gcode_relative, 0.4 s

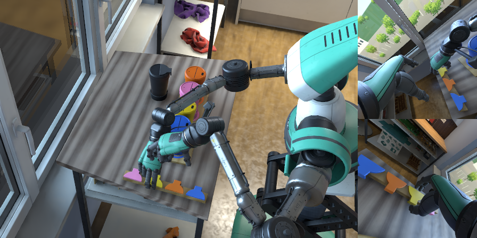R 546 207 29, 0 6 -100, 8 100 6, 53, tips 15 13 124, 24 81 126, 6 81 125, -10 40 66, -21 39 59. L 485 268 231, 1 0 -100, -100 0 -1, 94, tips 15 9 124, 23 -99 126, 6 -102 126, -10 -40 66, -21 -39 60. Base. Camera 312 1131 1333, 12 -68 -72, -97 -23 5

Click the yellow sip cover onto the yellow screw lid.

T1 G91 G1 X0.3 Y-0.1 Z-2.0 A0.0 B0.0 C0.0 S28.0
T1 M100 (thumb) 0.6 7.5 -1.3
T1 M100 (index) 0.1 -2.4 -0.9
T1 M100 (middle) 0.0 -3.0 -1.1
T1 M100 (ring) 0.9 -0.1 -2.0
T1 M100 (little) 0.2 0.0 -2.7
T2 G91 G1 X0.0 Y0.0 Z0.0 A0.0 B0.0 C0.0 S94.4
